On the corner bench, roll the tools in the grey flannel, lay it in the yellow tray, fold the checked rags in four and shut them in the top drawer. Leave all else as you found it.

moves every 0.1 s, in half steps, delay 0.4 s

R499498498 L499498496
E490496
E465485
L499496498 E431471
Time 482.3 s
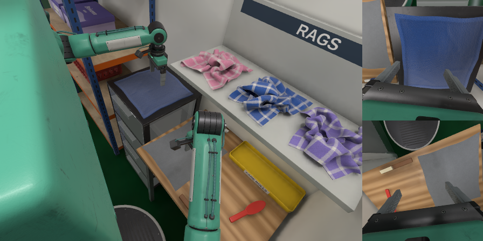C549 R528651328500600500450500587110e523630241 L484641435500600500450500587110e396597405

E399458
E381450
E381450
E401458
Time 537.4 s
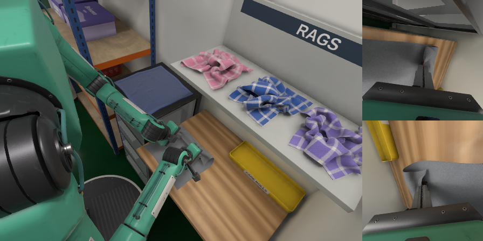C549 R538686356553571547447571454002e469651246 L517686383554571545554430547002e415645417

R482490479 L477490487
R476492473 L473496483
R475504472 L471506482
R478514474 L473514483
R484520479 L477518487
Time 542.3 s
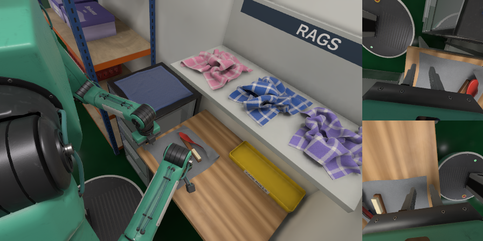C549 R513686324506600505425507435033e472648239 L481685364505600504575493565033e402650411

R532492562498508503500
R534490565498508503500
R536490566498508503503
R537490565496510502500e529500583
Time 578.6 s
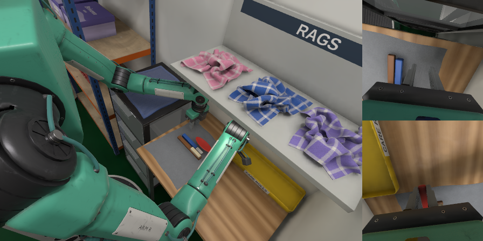C549 R561682348500600500425500434019e506641273 L535683399499600500576501565032e443633416

R466510520 L502518513
R471520516
R476526510
R484522507
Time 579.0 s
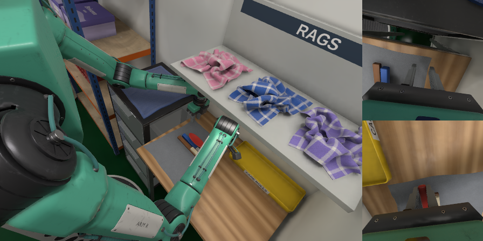C549 R554683352500600500425500434019e503643276 L537685410499600500576501566032e444631420

R491512504
R496504502
R498502499
hold
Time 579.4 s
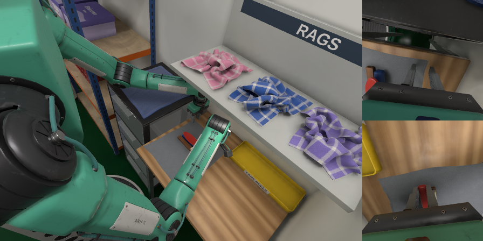C549 R547687356500600500425500434019e499644277 L537688412499600500576501565032e444631420

hold
hold
hold
L501498498
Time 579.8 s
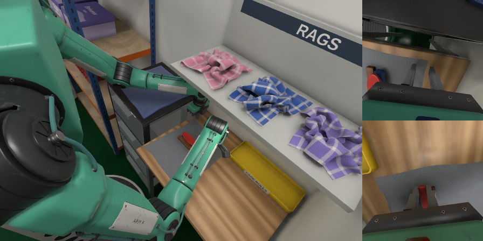C549 R546688357500600501425500434019e499645277 L537688412499600500576501566032e444631420

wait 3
R499498497498502499510 L498498499
R499494497498502499511
R505480498 L499500497
R512468502 L501502498
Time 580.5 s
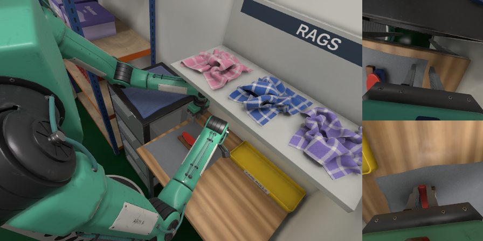C549 R546688357500600501425500434019e499645277 L538688412499600500576501566032e445631420

R530472512 L501502498
R545486523
R555496533 L501502498
R558500535
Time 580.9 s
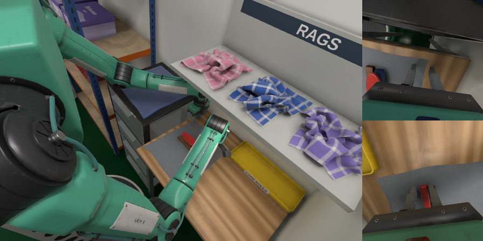C549 R546687357500600500424500435030e499644278 L538688412499600500576501566032e445631420

R560502536 L499502497
R558504535 L498500499501500498497
R551512531 L498502499
R543520526 L500502500500500500500
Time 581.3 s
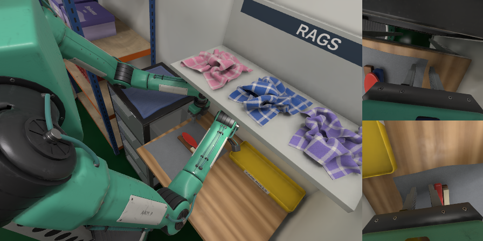C549 R557684362500600500424500435030e505640284 L538689411499600500576501566032e445630419

R527526517
R513528510 L499500497
R502528504 L498508499
R498522499 L498516499
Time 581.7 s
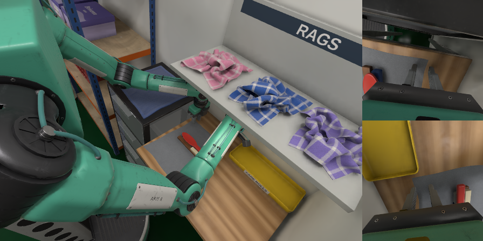C549 R568686370500600500424499435030e512633294 L539690411500600500576500565029e445631419

R498512499 L498514499
hold
R498502499
hold
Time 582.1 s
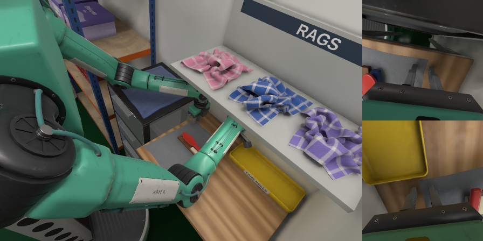C549 R571692372500600500424500435030e514631298 L539691411500600500576500566029e446631418

R498502499500500500495 L497504498500500500496
R497502498 L495504497
R494502494500500500494 L493504496500500500494
R492502493500500500494 L491504495
R491502492500500500494 L491504492500500500494
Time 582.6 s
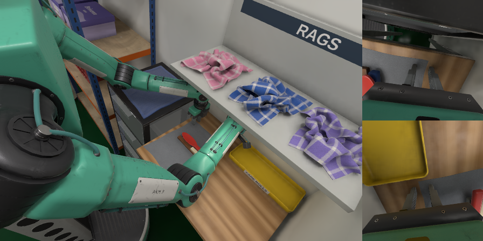C549 R571693372500600500424500435030e514631299 L539692411500600500576500565029e446630418

R490502490 L489504491
R490502490502500501494 L488504493500500500495
L490504494
R496502495500500500497 L493504496500500500497
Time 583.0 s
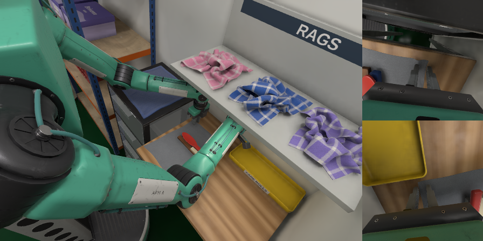C549 R571693371500600500424500435019e513631298 L538692411500600500576500565019e446631418

hold
R497502498500500500497 L496504500500500500497
hold
hold
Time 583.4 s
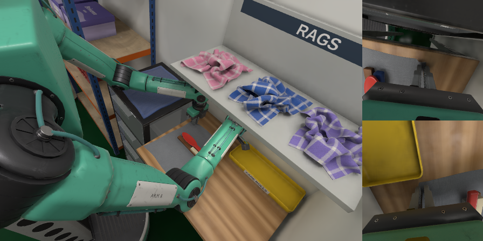C549 R569693370500600500424500435004e513633296 L537692409500600500576500565002e444632418

R494490494501500498500e492506498 L492492498501500498504
R490476490502500497500 L487478495504500498500
R486458488503500495504 L484460491505500496500
R485448482506500494500 L480450486506500494500
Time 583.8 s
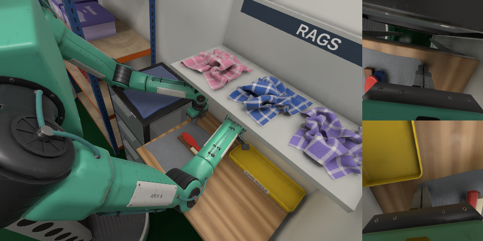C549 R569693370500600500424500435001e512633296 L537692409500600500576500565002e444632418

R481452478507500492500 L477452484507500492500
R476458477507500492500 L472456480507500492500
R474460474508500491500 L471460479508500493500
R470462472508500491500 L468462475509500492500
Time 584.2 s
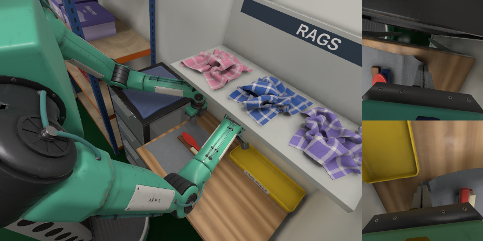C549 R567687368503600502425504435001e511635293 L535687408503600502576497565002e441633419

R468468471508500491500 L466468474509500492500
R467474470508500491500 L465474473509500492500
R464486466509500489500 L461486471510498490500
R462498465510500487500 L460496468511498488500
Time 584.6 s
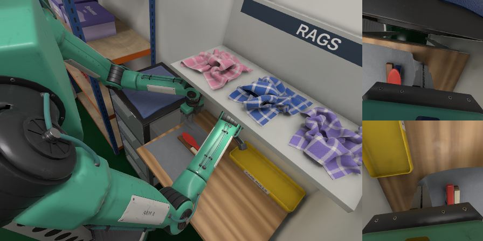C549 R562678364509599508425512435001e507639284 L529678404509599507576489565002e435635422

R461506464510500487500 L459506467511500488500
R462510465510500487500 L459510467511500488500
R465518469510500487500e452516447 L462516469511500488500
R468526471510500487500 L465524473511500488500
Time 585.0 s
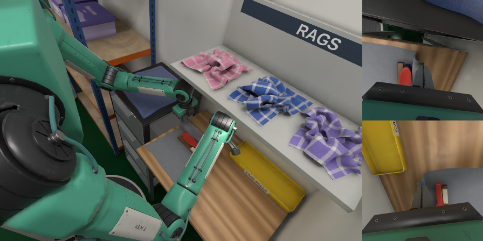C549 R556674358515598514426521436001e502643273 L523673398515598513574480564002e429638422

R472532473510500487500 L468534475511500488500
R473538475512500486500 L471538479511500488500
R478542478510502487500 L476544482510500490500
R480546482508500491500 L481544485508500491500
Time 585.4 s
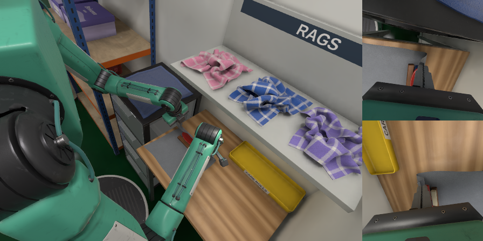C549 R548677351525594522429533438001e492647261 L515676391525594522571467562002e421642421

R488538489507500492500 L485538489507500492500
R493528492 L489528496505500496500
R496516495 L494516499
R499506497499500497500
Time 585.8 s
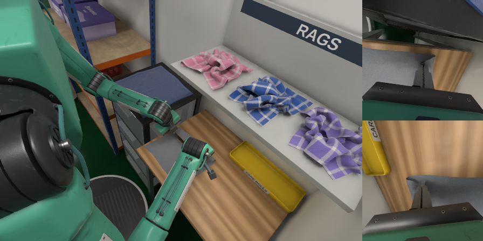C549 R543685346533590529432544441001e482649250 L509684386533590528568457559002e413645419

hold
hold
R501500498500500500517 L497500501501500498516
hold
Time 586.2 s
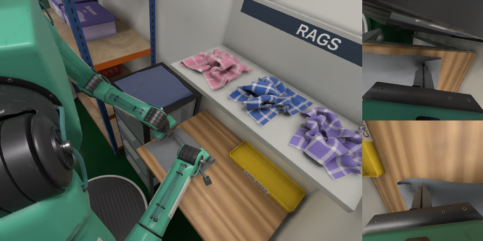C549 R541690345535588531433547442001e478649246 L508689385535589530567454558002e410646418

L499500502
R498498499
R497496498500502500503 L498496499499500502504
R491486495496502502500 L491486495498500503500
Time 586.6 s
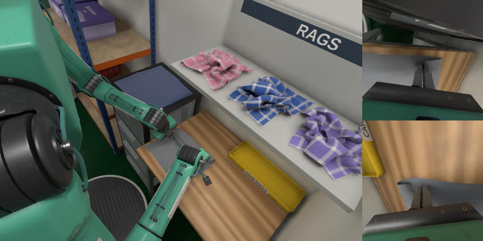C549 R541690345535588531434547442003e478649246 L508689385536588530567453558004e410646418

R484474488494500506503 L485474489494500506503
R474472481491498511500 L474472481491500511500
R465478473488500514500 L465476476487500515500
R458490469486500517500e496502500 L458490469486500517500
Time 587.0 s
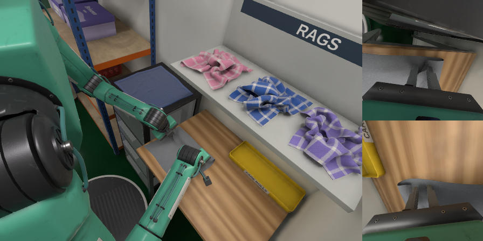C549 R541690345535588531433547442021e478649246 L508689385535589530567454558022e410646418

R452500466485500519503 L454500467486500517500
R451506465485500519500 L452506464486500517500
R452508464484500516500 L453506464486500517503
R452508464484500516500 L452508466485500519500
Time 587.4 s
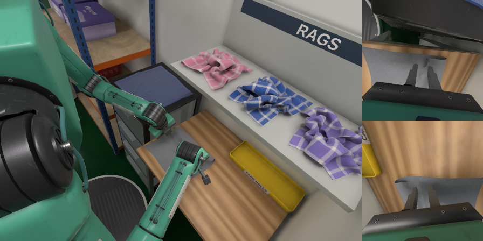C549 R535685340528593524430537439024e479648245 L502684381527593523571464561025e409646417

R452506464483500518500 L452506466485500519500
R452506464485500519500 L451506465486498517500
R452506466486500517503 L452506466486500517500
R461504471488500514500e488502498 L462504474488500514500
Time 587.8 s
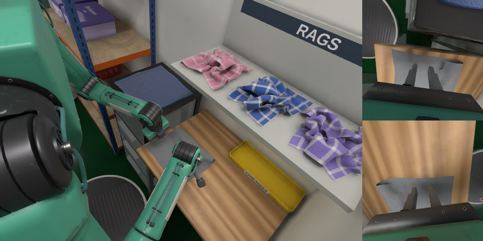C549 R526686333516598514426521436027e477648243 L493685374515598513574480564028e406648414

R472502480492500509500 L473502483491500508503
R484500491495500504500 L486500492495500504500
L495500497
L498500499
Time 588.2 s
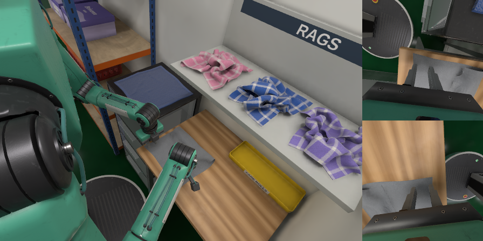C549 R517688326505600504425506435031e476648241 L484687368504600504576494565028e403650411

hold
hold
hold
R497510498 L496510500
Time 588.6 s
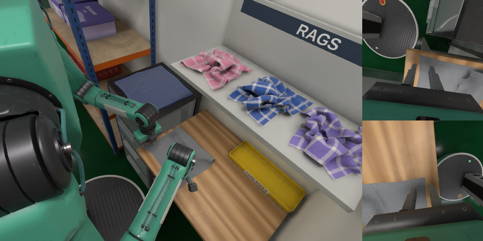C549 R514688324501600500424501434030e474648241 L481687365500600500576500565031e401650410

R496520495 L493520501
R496526495 L493524501
R497522498 L496522500
R498514499 L498514499
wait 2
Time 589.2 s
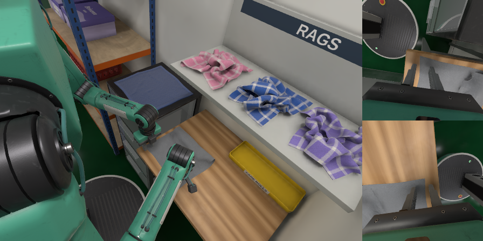C549 R513690323501600500424500434030e474648240 L480689365500600500576500565031e400650410

R501504503499500502495 L501502503500500500494
R502504504 L504502505
R504504505499500502494 L506502506499500502494
R506504506 L506504506
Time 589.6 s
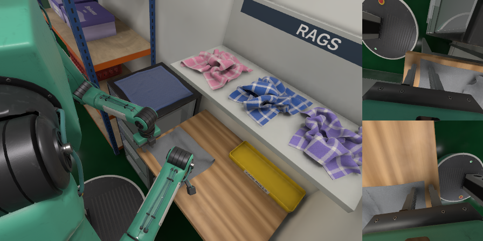C549 R513693323501600500424501434030e473648240 L480692365500600500576500565031e399650410

R506504506500500500494 L506504506500500500494
R506504506 L506504506
R504504505500500500495 L504504505500500500495
L502504504
